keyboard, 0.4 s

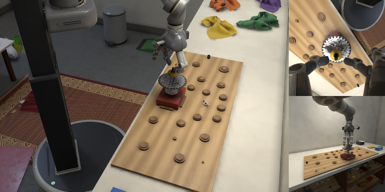R 115 735 1083, 0 100 0, -46 0 89, 39, tips 0 -33 159, 30 105 171, 0 29 161, -30 107 170. Base. Camera 924, 0 64 77, 100 1 0

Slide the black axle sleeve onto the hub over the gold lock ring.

> d1 w2 q1 x5 thumb 0 5 0 index 0 12 -10 middle 0 -4 0 ring 0 8 -8
